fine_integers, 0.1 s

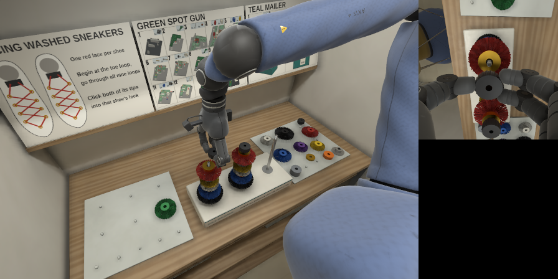R 504 -121 1073, -1 1 -100, 97 -24 -1, 27, tips 0 -27 158, 15 23 160, -15 23 160. Base. Camera 152 131 1542, 61 -41 -68, -57 -82 -2
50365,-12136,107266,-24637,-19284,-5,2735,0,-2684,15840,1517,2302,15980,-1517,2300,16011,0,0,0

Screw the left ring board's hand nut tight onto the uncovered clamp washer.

50337,-12589,107247,-24714,-19299,128,1251,0,-1897,15537,1517,1617,15691,-1517,1524,15713,-5,-7,-3
